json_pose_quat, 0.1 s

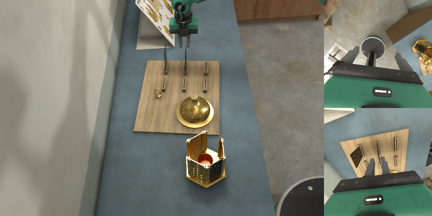R 152 -883 163, 1 0 -100, -68 73 -1, 20. L 500 -27 400, 0 0 -100, 0 -100 0, 110. Base. Camera 788 -156 1026, -33 -50 -80, -75 65 -10
{"right": {"position": [0.152, -0.883, 0.163], "rotation": [0.003, -0.365, 0.931, -0.002], "gripper": 0.020}, "left": {"position": [0.500, -0.027, 0.400], "rotation": [0.001, -1.000, 0.000, 0.000], "gripper": 0.110}, "base": [0.000, 0.000, 0.000]}

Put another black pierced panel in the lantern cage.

{"right": {"position": [0.152, -0.883, 0.159]}, "left": {"rotation": [0.000, -1.000, 0.000, 0.000]}}
